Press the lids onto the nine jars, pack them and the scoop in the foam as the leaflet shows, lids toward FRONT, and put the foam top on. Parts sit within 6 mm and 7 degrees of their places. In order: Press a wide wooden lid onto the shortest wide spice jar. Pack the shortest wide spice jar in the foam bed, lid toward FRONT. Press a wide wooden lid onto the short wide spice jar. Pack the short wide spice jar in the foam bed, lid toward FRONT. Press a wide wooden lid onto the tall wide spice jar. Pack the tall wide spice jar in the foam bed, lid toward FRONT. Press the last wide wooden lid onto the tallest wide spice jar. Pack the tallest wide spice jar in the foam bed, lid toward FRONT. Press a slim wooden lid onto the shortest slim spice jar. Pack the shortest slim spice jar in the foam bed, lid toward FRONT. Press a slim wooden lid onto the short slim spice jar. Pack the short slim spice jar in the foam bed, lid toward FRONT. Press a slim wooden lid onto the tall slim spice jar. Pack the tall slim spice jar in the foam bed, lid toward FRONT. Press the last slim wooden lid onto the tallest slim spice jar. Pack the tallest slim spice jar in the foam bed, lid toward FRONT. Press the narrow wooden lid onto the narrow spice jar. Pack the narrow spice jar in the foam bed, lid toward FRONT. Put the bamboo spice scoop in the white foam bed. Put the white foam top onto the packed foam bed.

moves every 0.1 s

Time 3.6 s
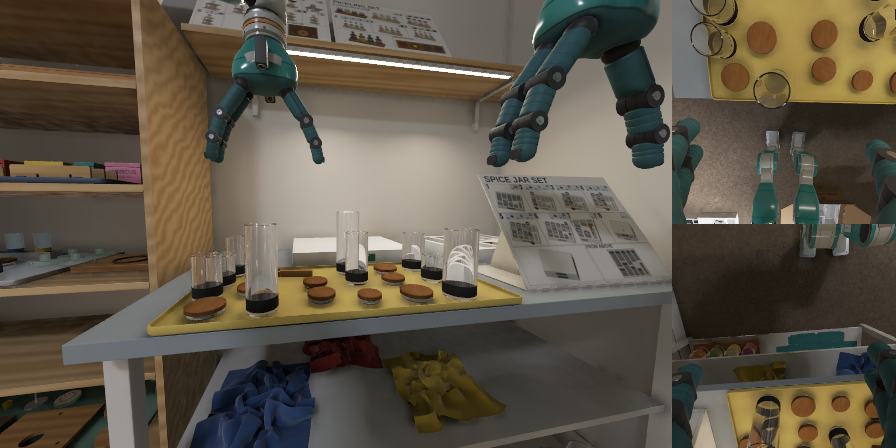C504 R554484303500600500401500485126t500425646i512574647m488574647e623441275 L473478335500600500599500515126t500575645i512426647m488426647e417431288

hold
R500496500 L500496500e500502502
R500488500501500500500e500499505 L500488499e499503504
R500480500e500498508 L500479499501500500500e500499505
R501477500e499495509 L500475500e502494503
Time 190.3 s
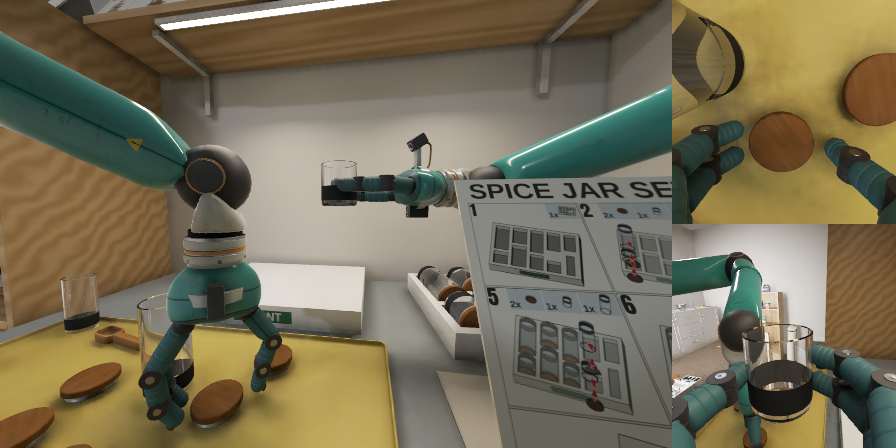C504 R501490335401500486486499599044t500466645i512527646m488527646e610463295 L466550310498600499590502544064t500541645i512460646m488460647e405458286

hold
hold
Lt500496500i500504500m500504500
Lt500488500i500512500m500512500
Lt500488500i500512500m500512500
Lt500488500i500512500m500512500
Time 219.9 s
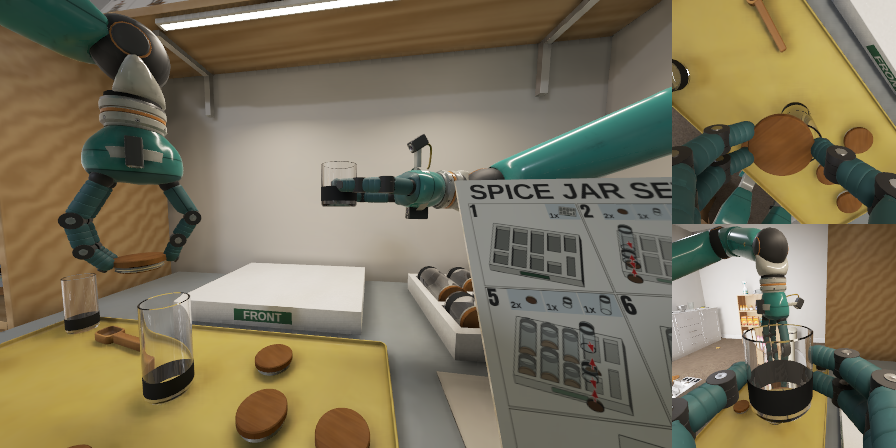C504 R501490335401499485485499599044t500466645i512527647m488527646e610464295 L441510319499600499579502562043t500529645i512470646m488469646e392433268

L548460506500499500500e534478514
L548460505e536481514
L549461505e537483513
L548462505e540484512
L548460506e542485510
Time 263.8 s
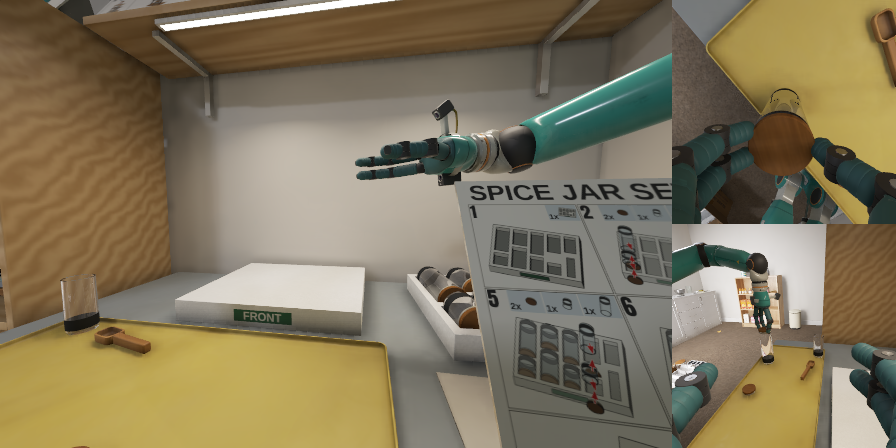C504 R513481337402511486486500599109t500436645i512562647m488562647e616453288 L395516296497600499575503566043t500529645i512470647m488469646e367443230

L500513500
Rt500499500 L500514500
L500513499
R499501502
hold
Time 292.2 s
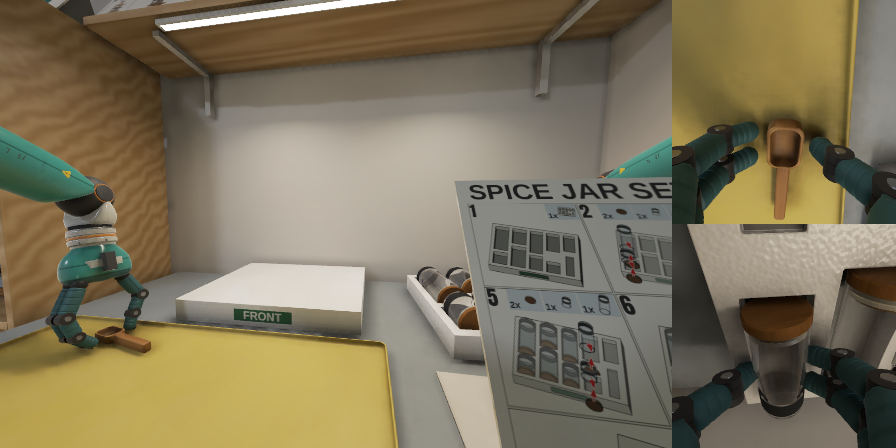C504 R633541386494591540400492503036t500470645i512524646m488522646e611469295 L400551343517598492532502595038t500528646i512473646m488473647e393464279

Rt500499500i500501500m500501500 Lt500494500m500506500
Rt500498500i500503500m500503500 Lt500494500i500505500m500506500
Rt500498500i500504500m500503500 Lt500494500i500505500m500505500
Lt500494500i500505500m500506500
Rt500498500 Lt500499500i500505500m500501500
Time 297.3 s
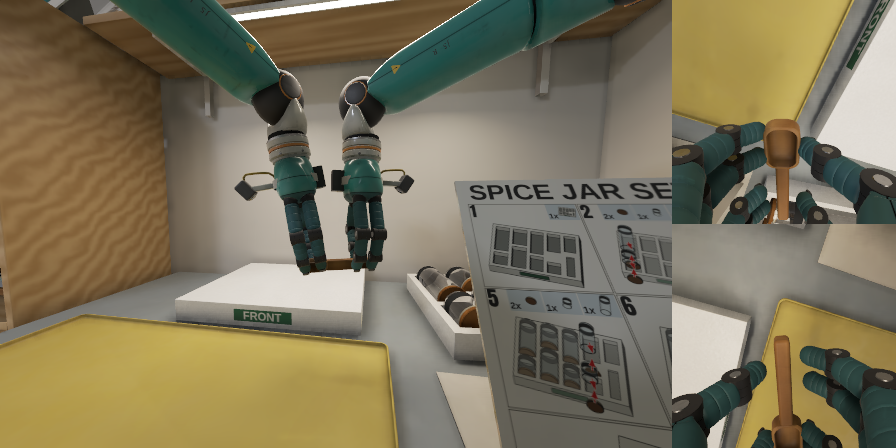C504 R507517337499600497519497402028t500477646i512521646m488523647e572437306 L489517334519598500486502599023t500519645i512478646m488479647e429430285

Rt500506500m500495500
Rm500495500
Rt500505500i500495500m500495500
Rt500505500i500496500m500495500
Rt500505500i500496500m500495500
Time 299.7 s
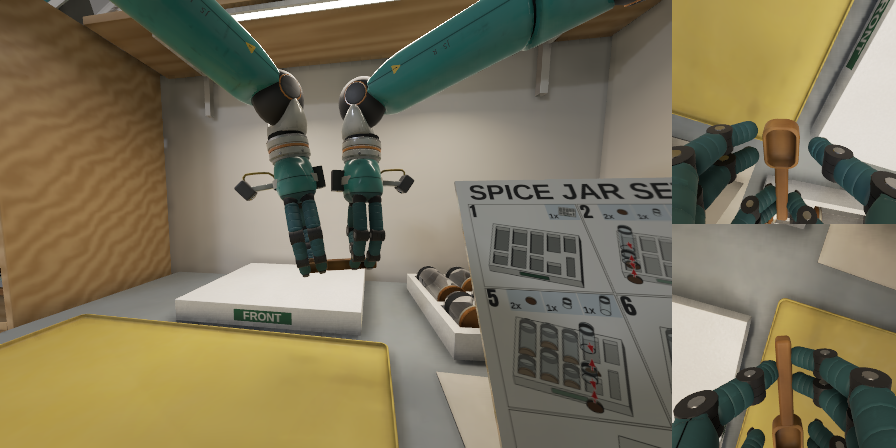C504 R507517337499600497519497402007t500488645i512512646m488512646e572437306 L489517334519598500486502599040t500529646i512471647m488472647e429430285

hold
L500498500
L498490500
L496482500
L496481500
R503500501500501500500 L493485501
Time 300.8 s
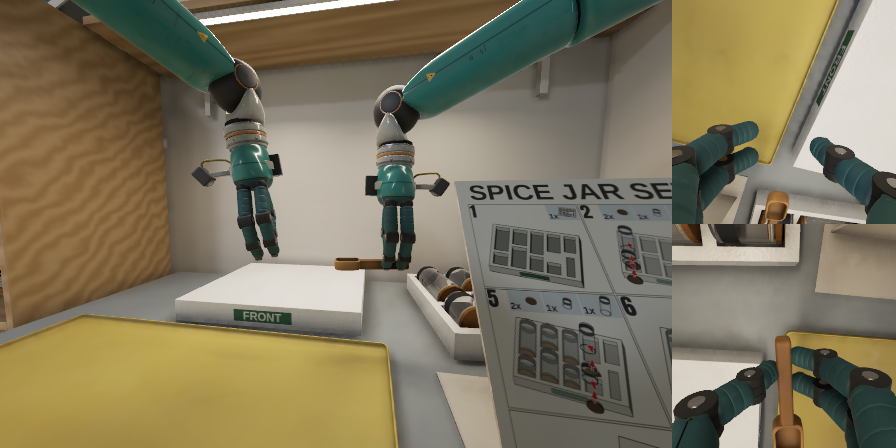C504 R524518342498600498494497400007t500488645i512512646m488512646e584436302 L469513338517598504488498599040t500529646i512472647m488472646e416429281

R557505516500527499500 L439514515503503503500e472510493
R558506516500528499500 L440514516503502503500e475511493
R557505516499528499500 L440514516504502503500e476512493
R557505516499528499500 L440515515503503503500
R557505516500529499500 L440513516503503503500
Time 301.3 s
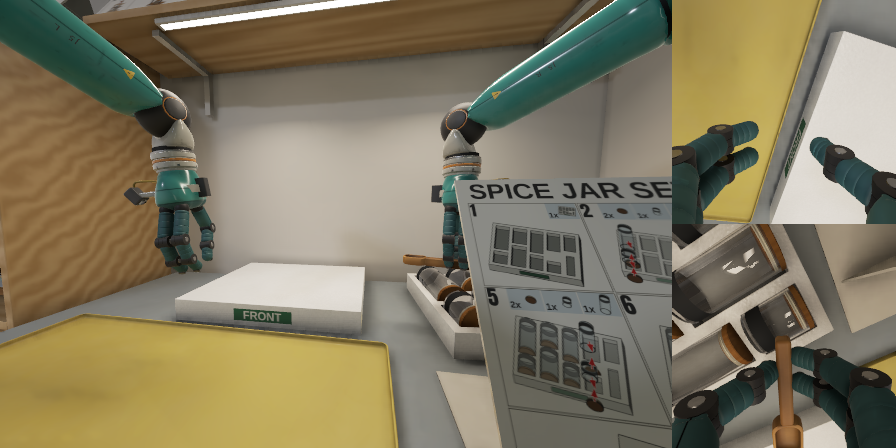C504 R555520352497600498444497417007t500488645i512512646m488512646e600439295 L435521347512599509494492599040t500529646i512472647m488472646e402436277

R558506516500529499500e517505490 L439515516503502503500
R557505516500528499500e514505491 L440514516504502502500
R557505516500528499500e511508495 L440514516504503503500
R556506516500527499500e508510498 L441514515504503503500
R554504516500525499500e506512500 L442513515503502503500
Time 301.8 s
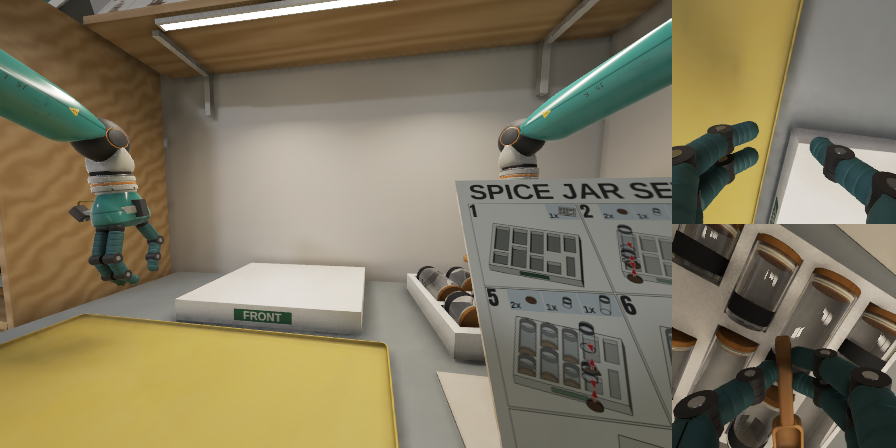C504 R588523361497600499409497458007t500488645i512512646m488512646e608444292 L401529355508599514499486599040t500529646i512472647m488472646e393447276

R548504514500521499500e504515503 L446512514503502503500
R536503511500516499500e502514504 L458511511503502502500
R524502507500511499500e500508502 L471509508502501501500
R511501503 L486504504
hold
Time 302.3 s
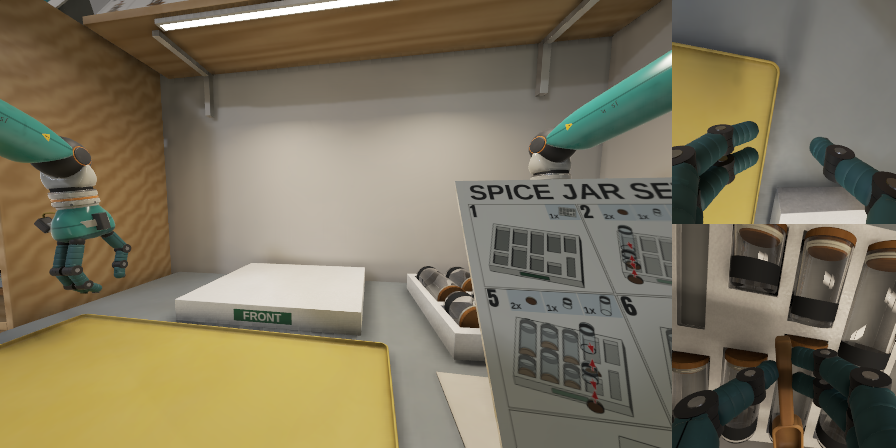C504 R605525366498600499401498484007t500488645i512512646m488512646e609449293 L381534360506598517502482598040t500529646i512472647m488472646e393458279

R500500500
hold
B500501498
B501503486
B502507469
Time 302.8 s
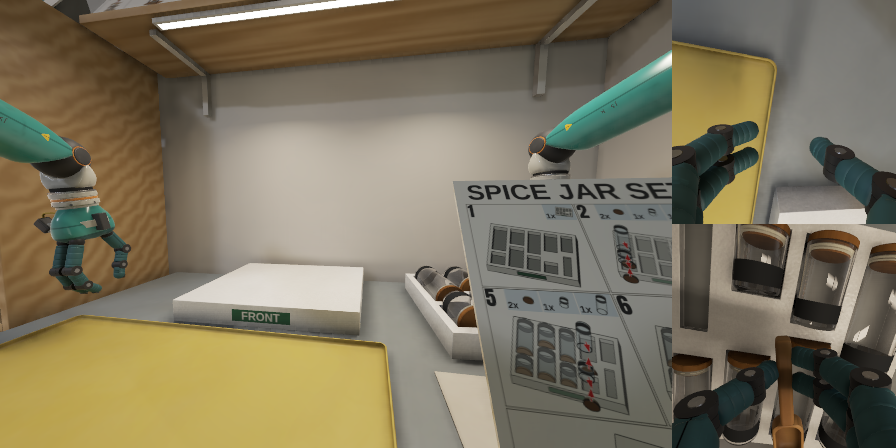C504 R605525366498600499401498483007t500488645i512512646m488512646e608449293 L381534360506598518502482598040t500529646i512472647m488472646e393458279

B502511453
B502513445
B503512446
B503510454
L500500501 B502507470
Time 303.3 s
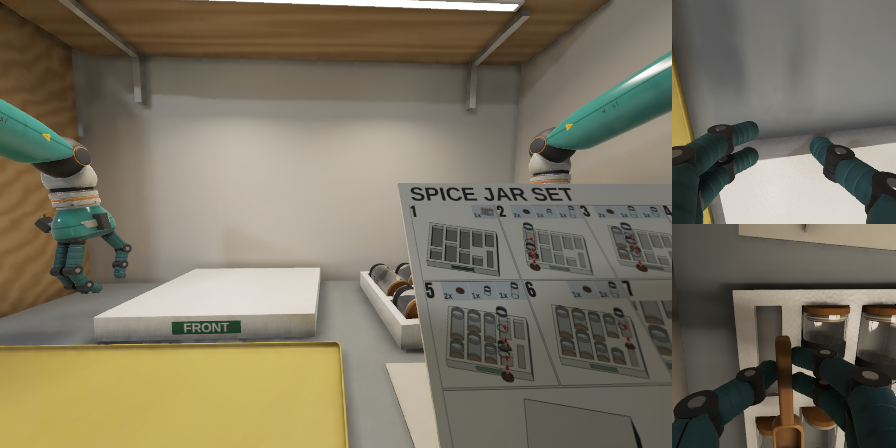C504 R605525366498600500401498484007t500488645i512512646m488512646e609449293 L382534360506598518502482598040t500529646i512472647m488472646e393458279

B500503488
hold
hold
hold
hold
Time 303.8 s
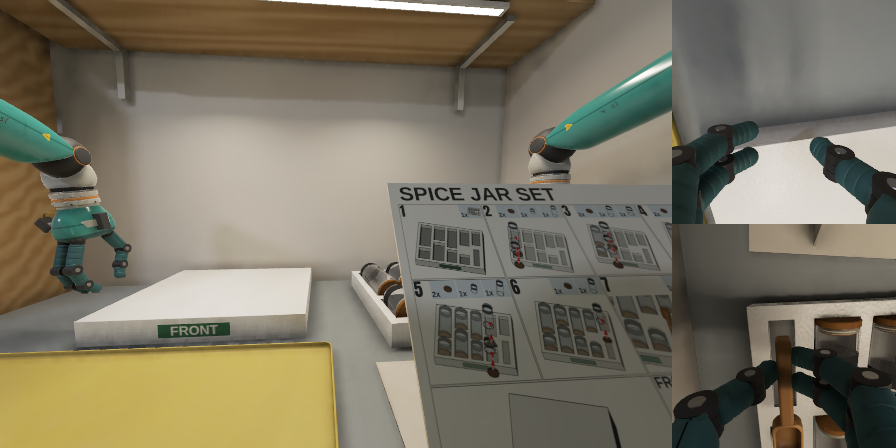C504 R605525366498600500401498483007t500488645i512512646m488512646e608449293 L381534360506598518502482598040t500529646i512472647m488472646e393458279

hold
hold
R501510500499500500500
R501521500
R501525501499501501500
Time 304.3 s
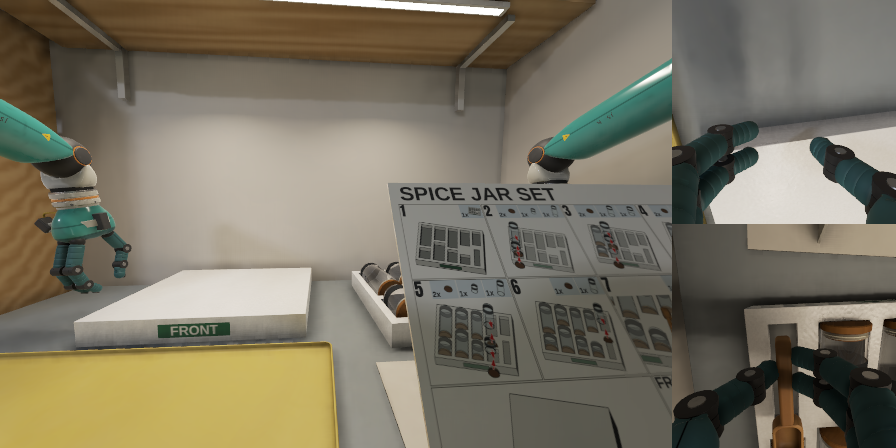C504 R605531366498600498401498484007t500488645i512512646m488512646e608451294 L381534360506598518502482598040t500529646i512472647m488472646e393458279

R500523501499501501500
R500519500
R500513500
R500510501
R500508502
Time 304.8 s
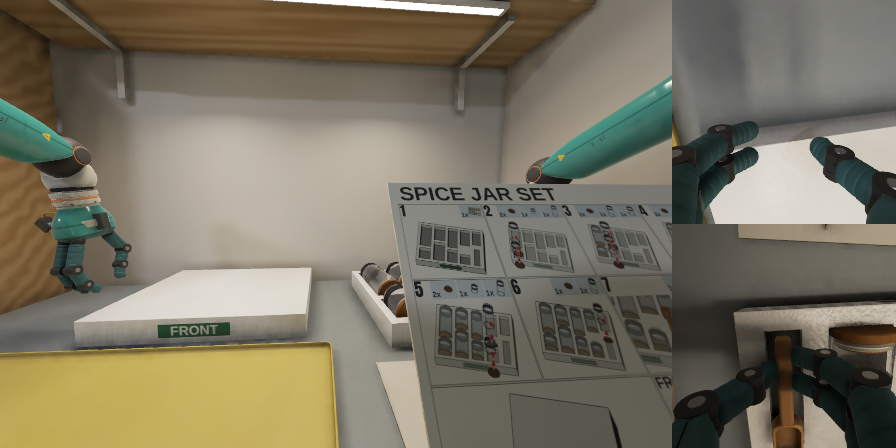C504 R605539366497600497401497484007t500488645i512512646m488512646e607457296 L381534360506598518502482598040t500529646i512472647m488472646e393458279

R500505501
hold
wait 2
Rt500508497i500493498m500493498
Rt500501500i500499500m500499500
Rt500499500i500502500m500502500
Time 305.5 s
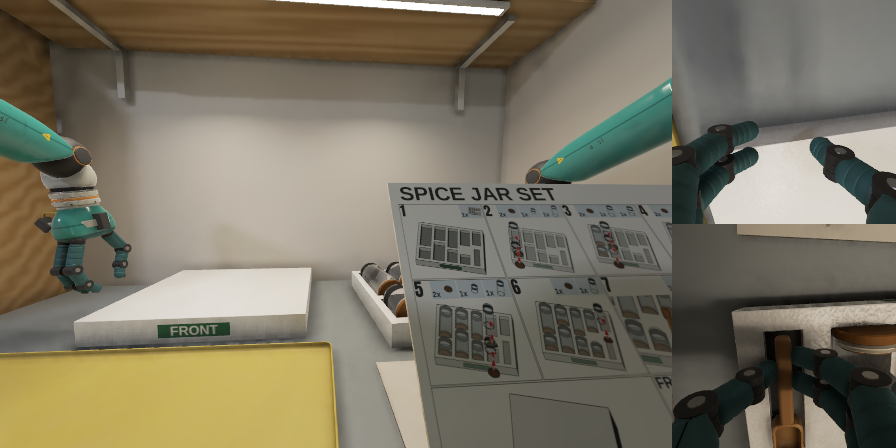C504 R605540366497600498401497484009t500487646i512513647m488513647e606457297 L381534360506598518502482598040t500529646i512472647m488472646e393458279

Rt500497500i500503500m500503500
Rt500497499i500504499m500504499
Rt500493500i500506500m500506500
Rt500494500m500505500
hold
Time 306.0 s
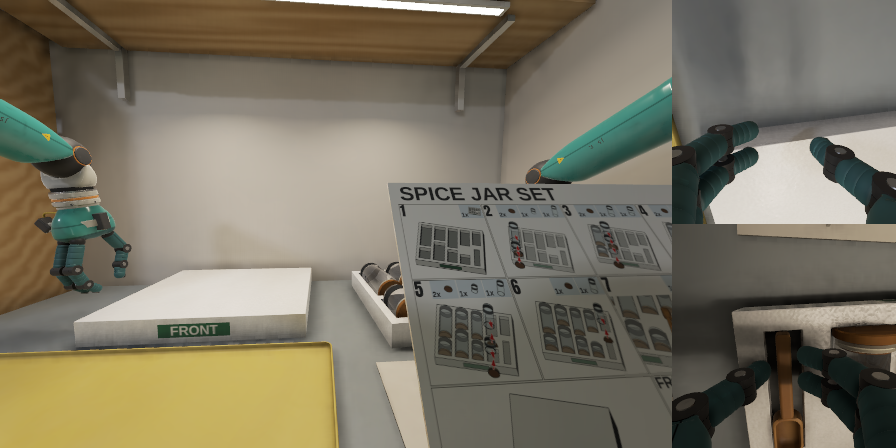C504 R605540366497600498401497484022t500480646i512519647m488519647e606457297 L381534360506598518502482598040t500529646i512472647m488472646e393458279

hold
hold
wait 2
R500487500t500492500i500508500m500508500 L499500498501502495500t500508500i500492500m500492500
R499472501t500484500i500516500m500516500 L498500496501504490500t500516500i500484500m500484500
R495462501500500501500t500476500i500524500m500524500 L497499496501503493500t500517500i500482500m500482500
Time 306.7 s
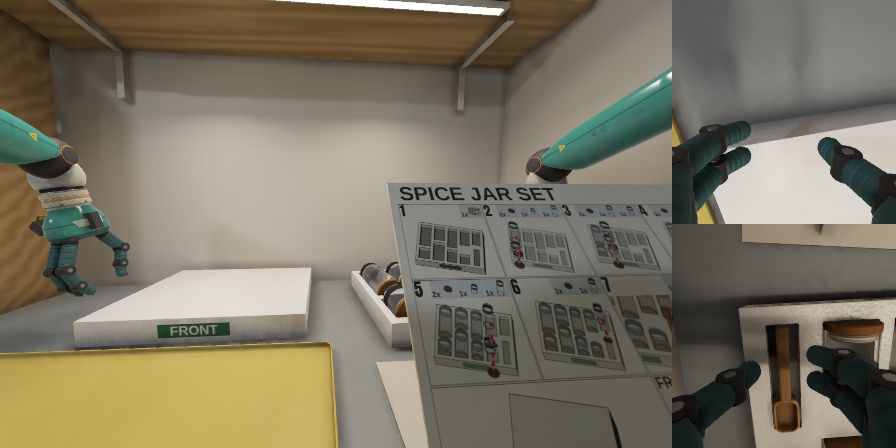C504 R605532367497600498401497484043t500469646i512529647m488529647e607455296 L381534359515597518504481598060t500539646i512462647m488462647e392460278

R489459501501500503500t500473500i500527500m500527500
R474464501503501509500t500476500i500525500m500525500
R456472502504501515500
R446479503505501519500t500492499e504492494
R442483504505501520500m500503499
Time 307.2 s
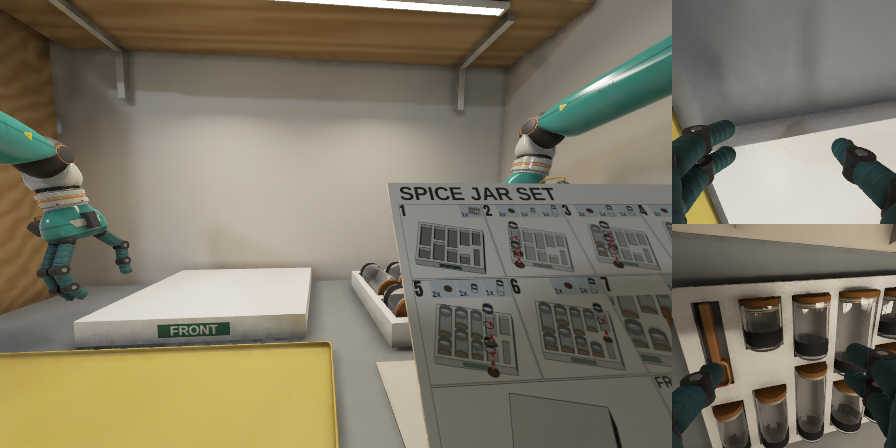C504 R583516368473596505405474485099t500442646i512557647m488557647e609447292 L381534359515597519504480598077t500547646i512453647m488453646e391460277

R442484503505501520500
R442484502506501521500
R442483502505503522500
R442482501504505522500
R442480499502508521500
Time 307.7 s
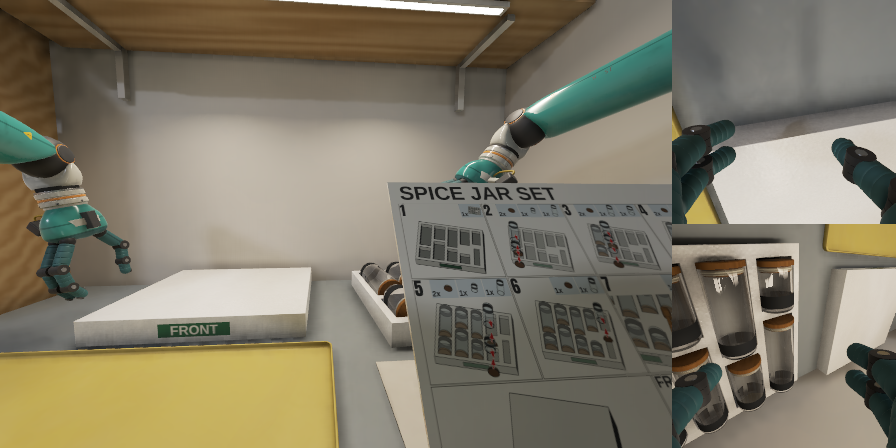C504 R550506368439578515421440486100t500441645i512558647m488558646e611448290 L381534359515597519504480598077t500547646i512453647m488453646e391460277

R444478496500510521500e503498496
R444476494498512523500
R446475493497513523500
R450475492495514522500
R454474491494515520500
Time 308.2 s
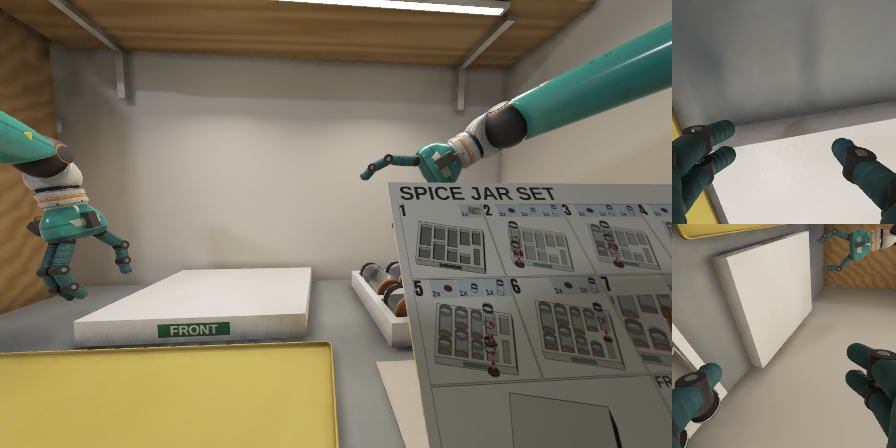C504 R520492365418549529451413507100t500441645i512558647m488558646e613448289 L381534359515597519504480598077t500547646i512453647m488453646e391460277

R464479493495512516500
R476486495496508511500
R489494497498505506500
hold
R500500500
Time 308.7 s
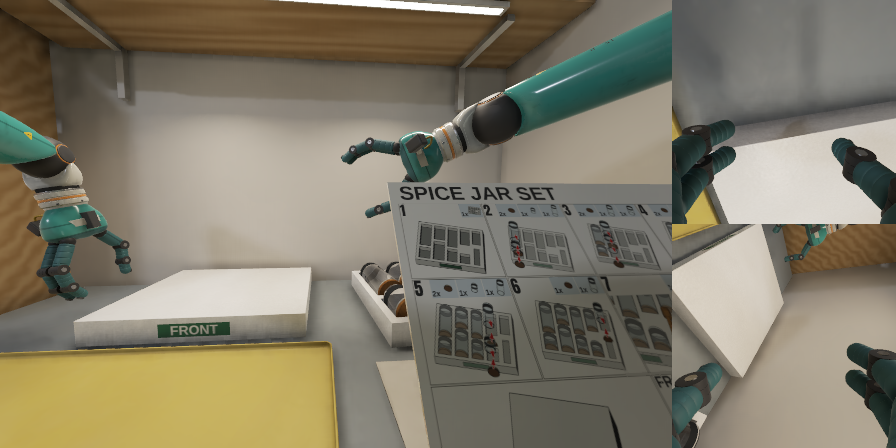C504 R511486363415538537465408516100t500441645i512558647m488558646e612447289 L381534359515597519504480598077t500547646i512453647m488453646e391460277

hold
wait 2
R500501500500499500500
R497504497499498499500
R492511493498496498500
R486518488497493497500
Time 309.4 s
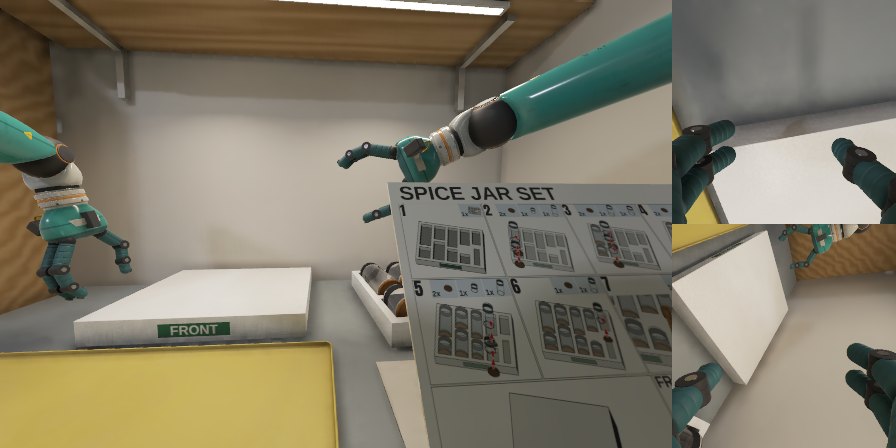C504 R509490361414541532462409516100t500441645i512558647m488558646e611448290 L381534359515597519504480598077t500547646i512453647m488453646e391460277

R481526483496491496500
R478532477495489496500e485504514
R474537472494486496500
R470538470494485496500
R467536471493487498500e474513521
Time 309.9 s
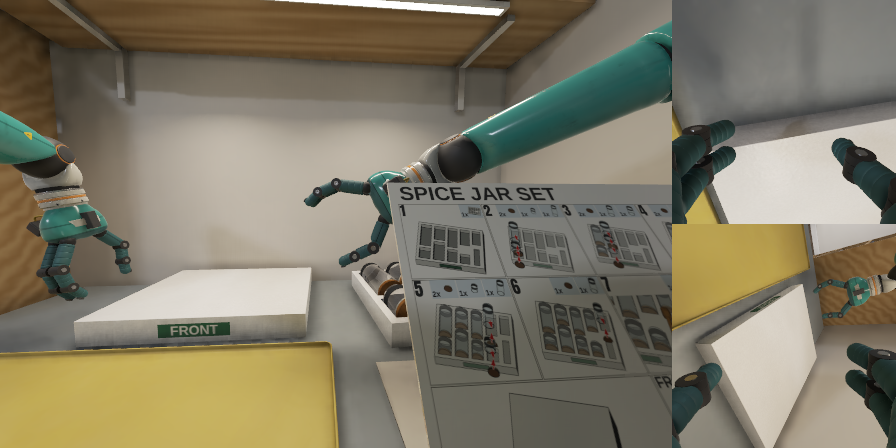C504 R494509346413549506452414515100t500441645i512558647m488558646e603453298 L381534359515597519504480598077t500547646i512453647m488453646e391460277

R464528480494493501500e473511519
R465517497496501504500e473510517
R470506515498509505500e476505513
R477500528500515504500e481502509
R484496538501519503500e483500507
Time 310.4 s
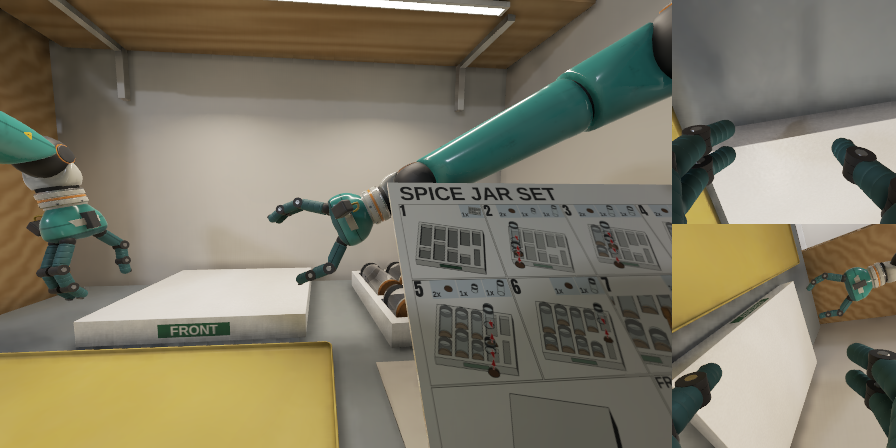C504 R478515351411544514460411524100t500441645i512558647m488558646e589457307 L381534359515597519504480598077t500547646i512453647m488453646e391461277

R492497543500522501500e485500506
R499500544499524498500e485496505 L500501500
R506504543498525495500e485495504
R512507538497525493500e488496503
R516514531494524490500e487497503
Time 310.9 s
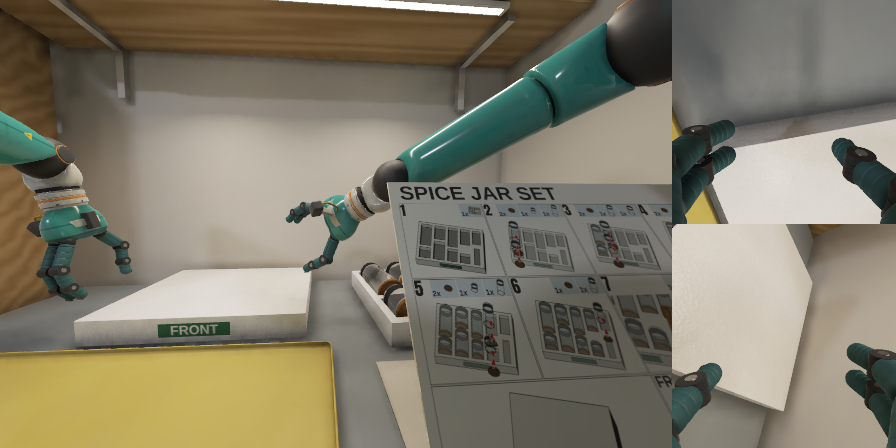C504 R481517375430551550469416544100t500441645i512558647m488558646e580455309 L381534359515597519504481598077t500547646i512453647m488453646e391461277

R518515525492522489500e486497503
R520518517489520487500e485497503
R520521509487519487500e483496503
R518519503486517487500e482497503
R515518497484516488500e480498503
